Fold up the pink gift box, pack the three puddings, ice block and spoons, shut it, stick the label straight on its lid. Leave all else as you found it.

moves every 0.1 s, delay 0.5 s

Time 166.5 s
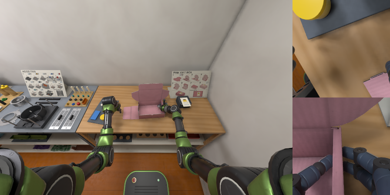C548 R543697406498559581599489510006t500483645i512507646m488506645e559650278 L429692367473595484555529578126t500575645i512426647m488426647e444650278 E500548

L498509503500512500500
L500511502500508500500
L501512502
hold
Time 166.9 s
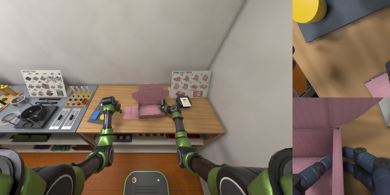C548 R543697406498559581599489510006t500483645i512507646m488506645e559650278 L429693368472595486561529574126t500575645i512426647m488426647e444650278 E500548

L502505501
hold
hold
L504503501t500501500
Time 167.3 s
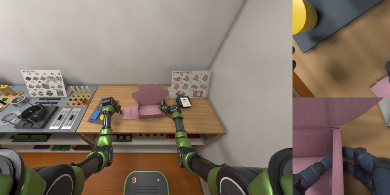C548 R543697406498559581599489510006t500483645i512507646m488506645e560650278 L428696368470595490571529564126t500575645i512426647m488426647e443650278 E500548

L506502501
L508502502
L508502502
Lt500501500
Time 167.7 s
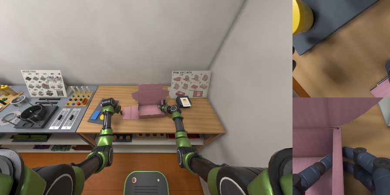C548 R543697406498559581599489510006t500483645i512507646m488506645e559650278 L428698369470595491572529563126t500574645i512426647m488426647e443650278 E500548

hold
L503503500t500503499
hold
hold
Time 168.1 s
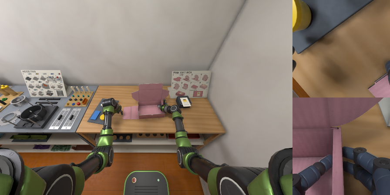C548 R543697406498559581599489510006t500483645i512507646m488506645e560650278 L429698369470595491572528563126t500575646i512426647m488426647e443650278 E500548

L504504500501502501500t500504498
L505504499504503503500t500505498
L506504498506503504500
L506504498507503504500
L506502499t500507497
L505499499
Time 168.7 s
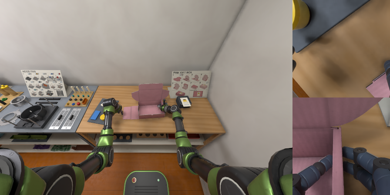C548 R543697406498559581599489510006t500483645i512507646m488506645e560650278 L430698369470595491572528564126t500573647i512426647m488426647e444650278 E500548

L505495500t500508496
L504492500500502499500t500509496
L504493500t500509495
Lt500510495
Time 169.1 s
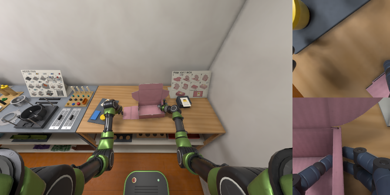C548 R544697406498559581599489510006t500483645i512507646m488506645e560650278 L430698369467594499572526564126t500572647i512426647m488426647e445652274 E500548

Lt500510495
hold
Lt500510495
Lt500511495
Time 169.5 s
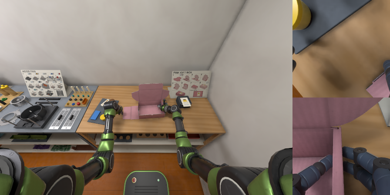C548 R544697406498559581599489510006t500483645i512507646m488506645e560650278 L431697368466594501572526565126t500572647i512426647m488426647e445652272 E500548

L505498501499501498500
L505495501499501496500
L506490501500501494500t500511495
L506488501501501493500
L507487501502501491500
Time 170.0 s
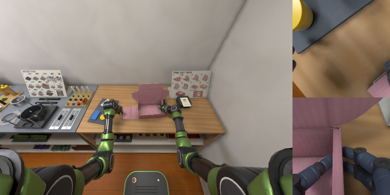C548 R544697406498559581599489510006t500483645i512507646m488506645e560650278 L430696368466594501572525564126t500573646i512426647m488426647e445652272 E500548

L508487501502501489500t500511494
L508486502503502488500
L507486504504506487500
L506487507507510487500
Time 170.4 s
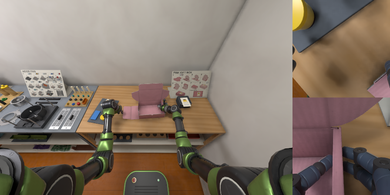C548 R544697406498559581599489510006t500483645i512507646m488506645e560650278 L430694368469595501573523565126t500574646i512426647m488426647e445652272 E500548

L505488509509513487500t500495503
L507490510512515487500t500492505
L510492511514515488500t500492504
L511495511514514489500
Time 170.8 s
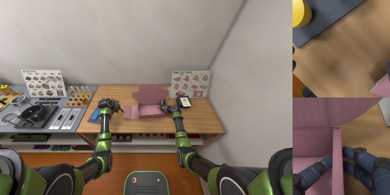C548 R544697406498559581599489510006t500483645i512507646m488506645e560650278 L432689368481598504575512565126t500580643i512426647m488426647e444652272 E500548

L512499510512512492500
L511501510510511494500
L511502510509510495500
L514503511510510496500
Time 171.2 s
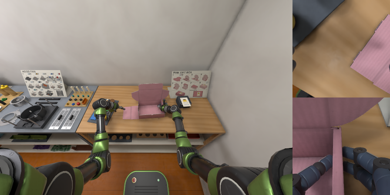C548 R543697406498559581599489510006t500483645i512507646m488506645e560650278 L434685371497598517585493553126t500578644i512426647m488426647e441652272 E500548

L521505511513510496500
L522506510513508497500
L516504507509505498500
hold
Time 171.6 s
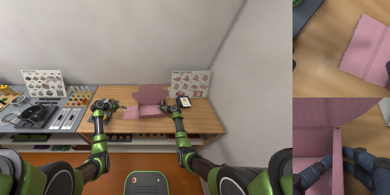C548 R543697406498559581599489510006t500483645i512507646m488506645e560650278 L438685375510595530590479538126t500575645i512426647m488426647e440653270 E500548

hold
hold
hold
L496500498497497503500
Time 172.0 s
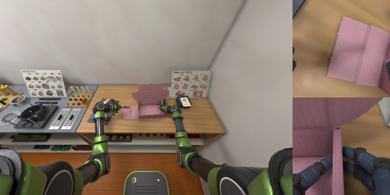C548 R543697406498559581599489510006t500483645i512507646m488506645e560650278 L444686378517589542592470525126t500575645i512426647m488426647e441653269 E500548

L492499495494493506500
L487497493490489510500
L484496491488487512500
L482495491487485513500
L482495490487485513500
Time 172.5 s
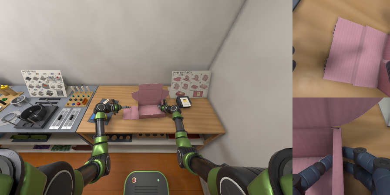C548 R543697406498559581599489510006t500483645i512507646m488506645e560650278 L445686379518588544592469523126t500575645i512426647m488426647e441653268 E500548

L482495490487485513500
L481496490487485514500
L481499490487485514500
L483503492487485514500
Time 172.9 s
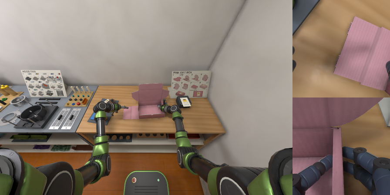C548 R543697406498559581599489510006t500483645i512507646m488506645e560650278 L440685376504594535591483537126t500575645i512426647m488426647e442653268 E500548

L486514494488488513500
L490525496489491511500
L495534498491494508500
L499536501493497505500
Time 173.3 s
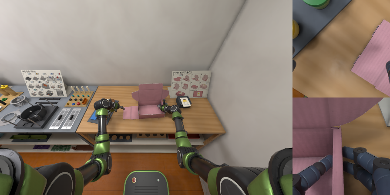C548 R543697406498559581599489510006t500483645i512507646m488506645e559650278 L433683371484597519584503554126t500575645i512426647m488426647e442653270 E500548

L502531502
L504524502497500500500
L506514501
L508507502
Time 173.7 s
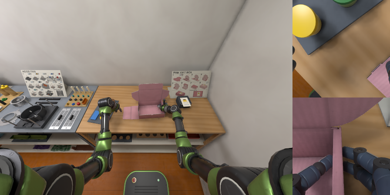C548 R543697406498559581599489510006t500483645i512507646m488506645e559650278 L428688368469595503575522563126t500575645i512426647m488426647e443652273 E500548

L509503501501500501500
L509503501
L508503500502501501500
L506503500502501501500
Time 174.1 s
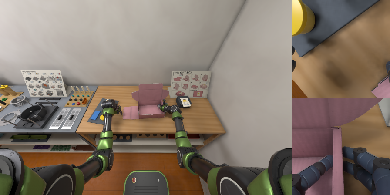C548 R543697406498559581599489510006t500483645i512507646m488506645e559650278 L428698368467594497573527563126t500575645i512426647m488426647e444651274 E500548

L505501499
L504499499500501500500t500505498
L504495499500502499500t500506498
L504493500501502498500
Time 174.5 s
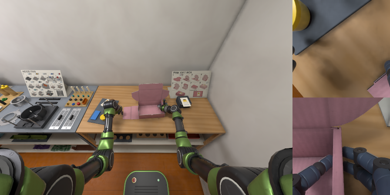C548 R543697406498559581599489510006t500483645i512507646m488506645e560650278 L430698369467594499572527564126t500573646i512426647m488426647e445652274 E500548

L504491500502502496500t500507497
L505492499504501494500t500508496
L506493499505501492500t500509496
L507494498506501492500t500510496
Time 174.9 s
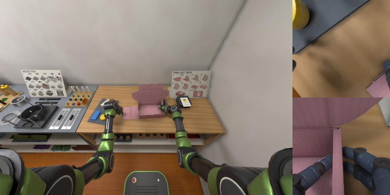C548 R544697406498559581599489510006t500483645i512507646m488506645e560650278 L431698369466594501572526565126t500571647i512426647m488426647e445652272 E500548

L507496499505502494500t500511495
Lt500512495
Lt500512494
Lt500513494
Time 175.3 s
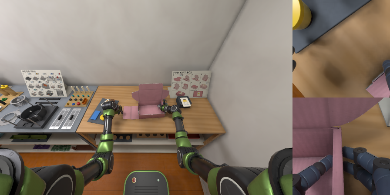C548 R544697406498559581599489510006t500483645i512507646m488506645e560650278 L431695368470595504573520565126t500571647i512426647m488426647e445653271 E500548

L506501501499502499500t500514493
hold
L507500501501502497500t500515493
L509499500504502494500t500515492
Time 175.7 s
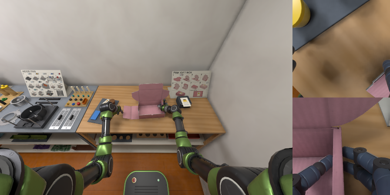C548 R544698406498559581599489510006t500483645i512507646m488506645e560650278 L431694368475596510574512566126t500571647i512426647m488426647e445654268 E500548

L511499500507502490500t500516492
L513499500508503488500
L514500500508503488500t500517491
L515502501508503490500t500518491
L513504501506502492500
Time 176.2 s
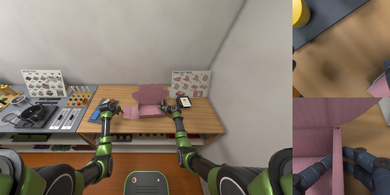C548 R544698406498559581599490510006t500483645i512507646m488506645e560650278 L432694368476596510574512567126t500572647i512426647m488426647e445654267 E500548

Lt500514493
L507506502t500507496
Lt500497502
Lt500489506
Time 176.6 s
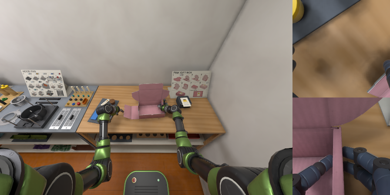C548 R544698407498559581599490510006t500484645i512508646m488506645e560650279 L434692368487597520574496567126t500573646i512426647m488426647e445655263 E500548

Lt500488506
Lt500491504
Lt500495502
L500500501
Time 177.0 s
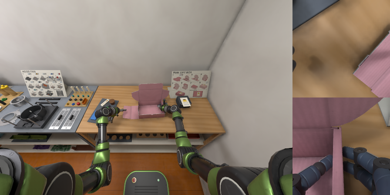C548 R543697407498558581599489510006t500484645i512508646m488506645e559650278 L436693368495597526574487566126t500589638i512426647m488426647e444656259 E500548

hold
hold
hold
L494500502494499499500
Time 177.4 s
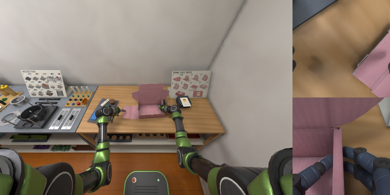C548 R543697406498558581599489510006t500484645i512508646m488506645e559650278 L437693368494597525575487565126t500577644i512426647m488426647e444655260 E500548

L487500503488497497500
L480500505482495495500
L477503506480494494500
L482511506479494493500
L489519505479493493500
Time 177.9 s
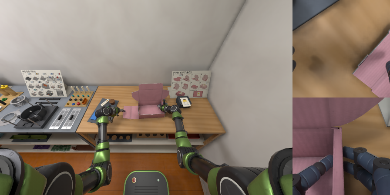C548 R543697406498558581599489510006t500484645i512508646m488506645e559650278 L436693368494597525575488565126t500575645i512426647m488426647e444655260 E500548

L496523503482493493500
L501522503486494494500
L506516502491496496500
L511509502
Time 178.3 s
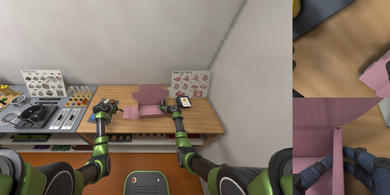C548 R543697406498558581599489510006t500484645i512508646m488506645e559650278 L431693368498600509571495570126t500575645i512426647m488426647e441653269 E500548

L513504502
L513501502
L512498502502501500500
L510495501503501499500
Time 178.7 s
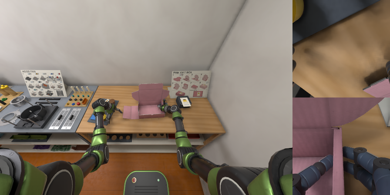C548 R544697406498559581599489510006t500484645i512508646m488506645e560650278 L428700369507599487566505575126t500575645i512426647m488426647e437648280 E500548

L509491501505501499500
L509489500506502500500
L509487501507504501500t500501500
L509486502509505501500
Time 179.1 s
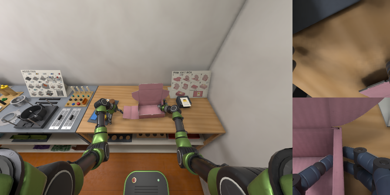C548 R544697406498558581599489510006t500484645i512508646m488506645e560650278 L432702369509598484565507576126t500575645i512426647m488426647e437648282 E500548

L510485503511507501500t500501500
L511485505514509502500t500501500
L511485506516511503500
L511486507517513503500
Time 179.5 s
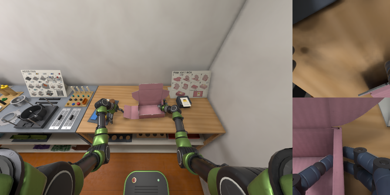C548 R544697406498559581599489510006t500484645i512508646m488506645e560650278 L434699369510599489565502576126t500574646i512426647m488426647e439649279 E500548

L510489507516512502500t500501499
L508492507513511502500
L507494506511510501500
L507494506511509501500
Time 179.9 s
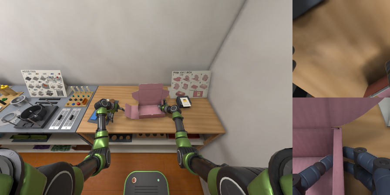C548 R544697406498559581599489510006t500484645i512508646m488506645e560650278 L437694370508600500570494571126t500575646i512426647m488426647e440651275 E500548

L507495506511509501500t500502499
L507497507511510500500
L507497508511510500500
L507498508511510500500t500502499
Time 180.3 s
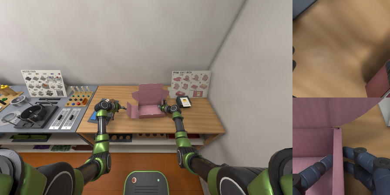C548 R543697406498559581599489510006t500484645i512508646m488506645e560650278 L440690373506598518579484559126t500575646i512426647m488426647e442653270 E500548

L508499508511510500500
L509500508511511499500
L509501509511511499500t500503499
L508501509510510499500
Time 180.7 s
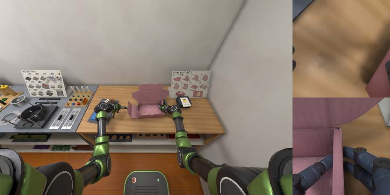C548 R544697406498559581599489510006t500484645i512508646m488506645e560650278 L442688375507595530585479548126t500575646i512426647m488426647e442654268 E500548

L506501507507507499500
hold
hold
hold
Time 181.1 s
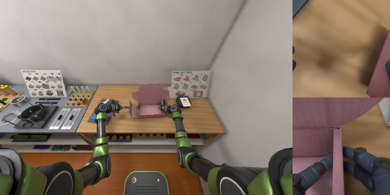C548 R544697406498559581599489510006t500484645i512508646m488506645e560650278 L444687377512591541590473534126t500574645i512426647m488426647e442654266 E500548

Lt500501500
hold
L504501503501502501500t500491500i500508500m500509500
L510502507503506501500t500487500i500512500m500512500
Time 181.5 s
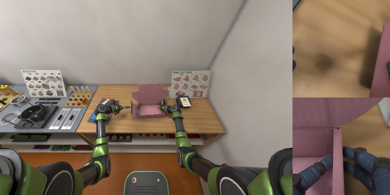C548 R544697406498559581599489510006t500484645i512508646m488506645e560650278 L446687380517586548592469523126t500576645i512426647m488426647e442654266 E500548

L515502511504509501500i500511500m500511500
L517502514505511501500t500491499i500510499m500510499
L521502515507509502500t500490499i500511499m500511499
L527502514509504504500t500490500i500511500m500511500
L532499513511500507500t500490500i500512500m500511500
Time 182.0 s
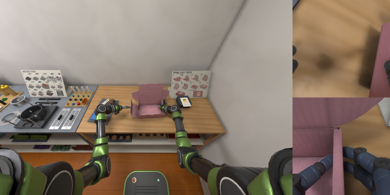C548 R544697406498559581599489510006t500484645i512508646m488506645e560650278 L447687380518586548593469521121t500570646i512431647m488431647e442654267 E500548

L535496512513497509500t500493500i500507500
L535492513513497510500t500482498i500515499m500516499
L534489513513497511500t500471494i500524497m500524497
L532487514512497512500t500505500i500499500m500499500
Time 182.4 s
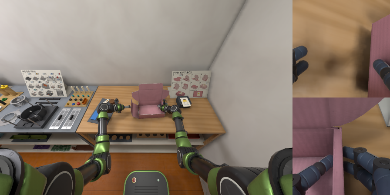C548 R544697406498559581599489510006t500484645i512508646m488506645e560650278 L452687384522583552595469509091t500554646i512446646m488446646e442653270 E500548

L530488514511498513500t500517501
L528491514511498513500t500524502
L527495514510499513500t500516500
L525500513509499512500t500510500
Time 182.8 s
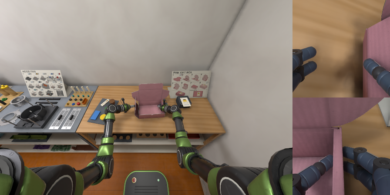C548 R543697406498559581599489510006t500484645i512508646m488506645e559650278 L463685388513576564597478507059t500537645i512460646m488460646e445654267 E500548

L523505512507500511500
L520510511505500510500
L517512510503500509500
L514513509502500509500t500502499
